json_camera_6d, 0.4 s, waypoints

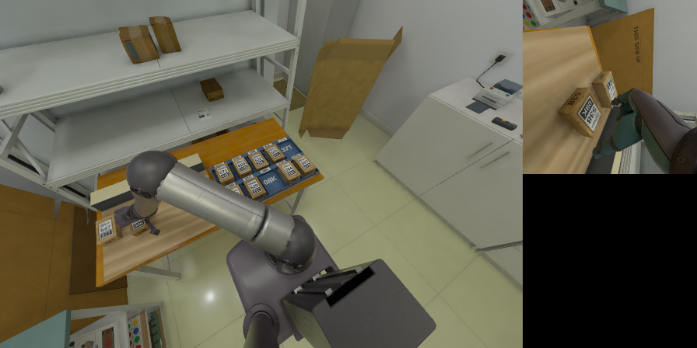R -575 189 790, -34 1 94, -83 46 -31, 63, tips 15 -6 125, 15 100 126, 7 43 74, -10 40 66, -21 39 60. Base. Camera 1619, 0 -56 -83
{"arm": {"position": [-0.575, 0.189, 0.790], "rotation": [0.438, 0.887, 0.146, -0.832, 0.461, -0.309], "gripper": 0.063, "thumb": [0.015, -0.006, 0.125], "index": [0.015, 0.100, 0.126], "middle": [0.007, 0.043, 0.074], "ring": [-0.010, 0.040, 0.066], "little": [-0.021, 0.039, 0.060]}, "base": [0.000, 0.000, 0.000]}

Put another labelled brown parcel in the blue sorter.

{"arm": {"position": [-0.591, 0.225, 0.832], "rotation": [0.442, 0.884, 0.150, -0.826, 0.467, -0.317], "gripper": 0.063, "thumb": [0.015, -0.006, 0.125], "index": [0.015, 0.100, 0.126], "middle": [0.007, 0.043, 0.074], "ring": [-0.010, 0.040, 0.066], "little": [-0.021, 0.039, 0.060]}, "base": [0.000, 0.000, 0.000]}
